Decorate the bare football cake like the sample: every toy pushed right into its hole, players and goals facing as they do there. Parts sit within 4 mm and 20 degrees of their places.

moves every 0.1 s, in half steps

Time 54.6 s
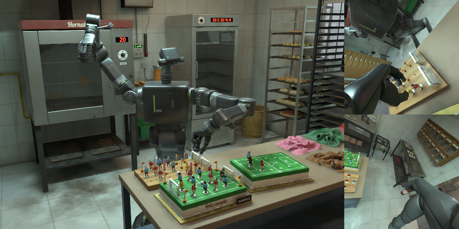C515 R397542670500600500488500401096t515488623i521606624m504606625r487607622l472604602e387541755 L532655635470594484548500412026t515474625i524433626m506433625r490460566l479461559e601610680

L484520506500510500500
L496524502
L502526501
L502526501
L502526501
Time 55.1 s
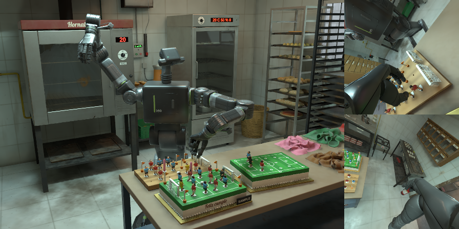C515 R397542670500600500488500401096t515488623i521606624m504606625r487607622l472604602e387541755 L530661636470594485544500410026t515474625i524433626m506433625r490460566l479461559e599613678

L500522500
L500516500
L499510502e500498500
hold
hold
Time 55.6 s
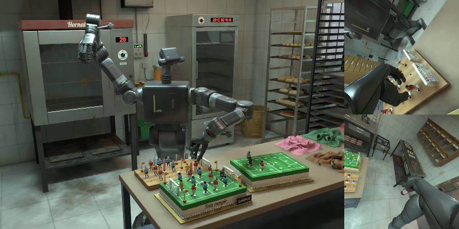C515 R397542670500600500488500401096t515488623i521606624m504606625r487607622l472604602e387541755 L530665636470594485544500410026t515474625i524433626m506433625r490460566l479461559e599614678

Ll500499501
hold
L500498500
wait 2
L500514500t500494500i500506500m500505500
L499530497499498502500
L501538498t500494500i500506500m500505500
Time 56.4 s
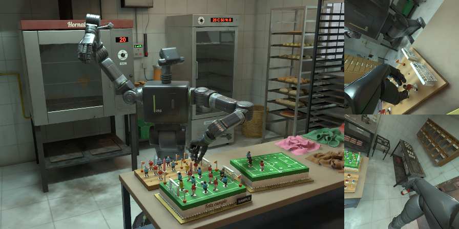C515 R397542670500600500488500401096t515488623i521606624m504606625r487607622l472604602e387541755 L530669635469594484545500411016t515469625i524438626m506437625r490460566l478461560e599615678

L500530500t500495500i500506500m500505500
L499518502t500495500i500506500m500505500
L499510502t500495500i500507500m500505500
Lt500499500i499502500m500501500
Lt501492497i498505498m500503498r500500499l501500499
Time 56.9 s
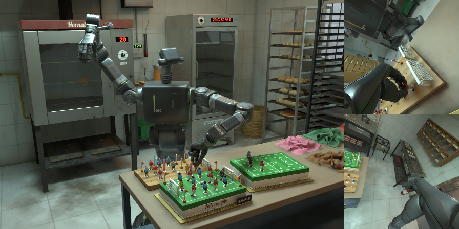C515 R397542670500600500488500401096t515488623i521606624m504606625r487607622l472604602e387541755 L530673635469594484545500411009t515467625i524443627m506441626r490460566l478461560e599617679

Lt502485495i498507497m500505497r500500497l501500497
Lt502481493i498509496m500507496
L500496500r500500497l501500497
L500492500i498510496m499508497r500500497l500500498
L500482500l500500498
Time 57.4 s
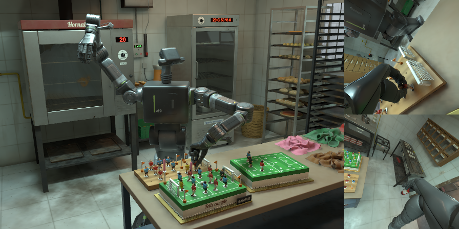C515 R397542670500600500488500401096t515488623i521606624m504606625r487607622l472604602e387541755 L530672635469594484545500411007t515464624i524443626m506442625r491460562l479460556e599617678

L500472500r500500497l500500498
L500462500
L502454501r500500497l500499498e504478501
L511448502500494500500e513476509
L524446504500488500500r499499498l500499498e524474519
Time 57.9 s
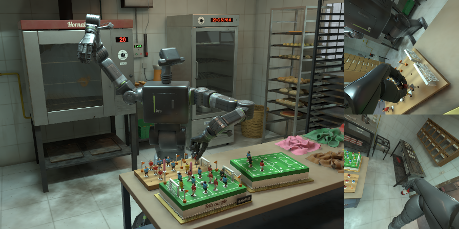C515 R397542670500600500488500401096t515488623i521606624m504606625r487607622l472604602e387541755 L531662635470594483547500412007t515464624i524443626m506442625r491460558l479460553e600613679

L548444508501476498500
L570444514501464498500
L595444517500452500500r500499499l500499499
L611450518500444500500
L622454521500438500500
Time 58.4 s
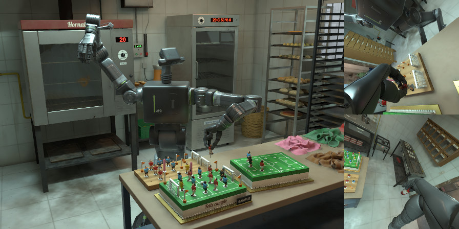C515 R397542670500600500488500401096t515488623i521606624m504606625r487607622l472604602e387541755 L552650638478594474575500434007t515464624i524443626m506442625r490459557l478458551e614609694

L620458520500438500500r500498499
L618464518500438500500
L618470518501438498500
L617480517501438498500
L617486517501438498500
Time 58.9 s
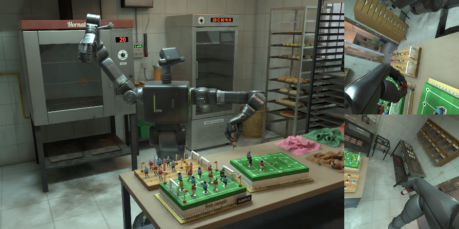C515 R397542670500600500488500401096t515488623i521606624m504606625r487607622l472604602e387541755 L581643642494594467598499480007t515464624i524443626m506442625r490457556l478458551e626607720

L618496516501438498500
L615504513501440498500
L601516512501446498500e508504566
L585524510501454498500e504506554
L561532506500468500500e501506537
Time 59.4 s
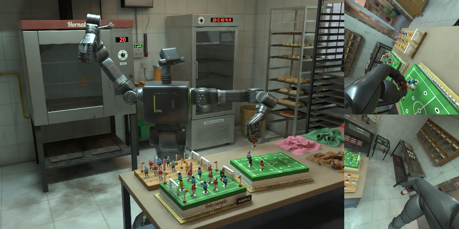C515 R398542670500600500488500401096t515488623i521606624m504606625r487607622l472604602e388541754 L607646646509594468597499525007t515464624i524443626m506442625r490457556l478458551e628607738

L539534503500480500500
L516536501501490498500
L503530499
L497522498
L497512498
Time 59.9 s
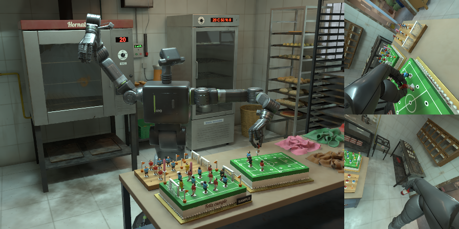C515 R397542670500600500488500401096t515488623i521606624m504606625r487607622l472604602e388541754 L611653646512594469595498531007t515464624i524443626m506442625r490457556l478458551e628607742

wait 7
L497498498
hold
hold
L497498498
hold
hold
hold
hold
hold
L498508499499498502500
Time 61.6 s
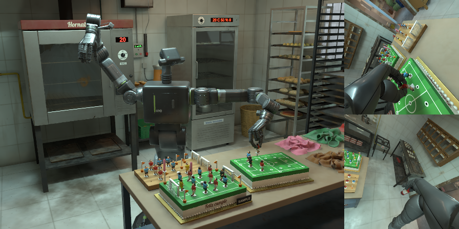C515 R397542670500600500488500401096t515488623i521606624m504606625r487607622l472604602e388541754 L611654646512594469595499531007t515464624i524443626m506442625r490457556l478458551e628607741

L497516501499494502500
L497518498
L496512492
L497510491
L497510491
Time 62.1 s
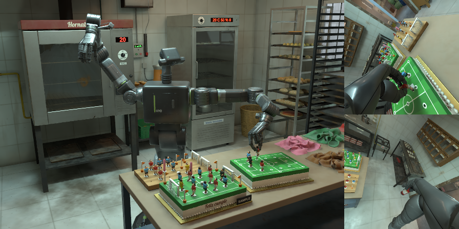C515 R397542670500600500488500401096t515488623i521606624m504606625r487607622l472604602e388541754 L610657645512594469594499534007t515464624i524443626m506442625r490457556l478458551e628607741

L497512493
L497514498
L497516501
L499516502498500499500
L497516501
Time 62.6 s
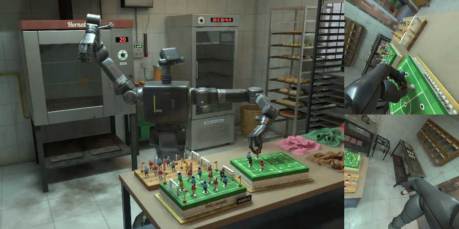C515 R397542670500600500488500401096t515488623i521606624m504606625r487607622l472604602e388541754 L610661645512594469594499534007t515464624i524443626m506442625r490457556l478458551e628607741

L498512499
L498506499
hold
hold
hold
L498498499t501491497i499505498m500504498
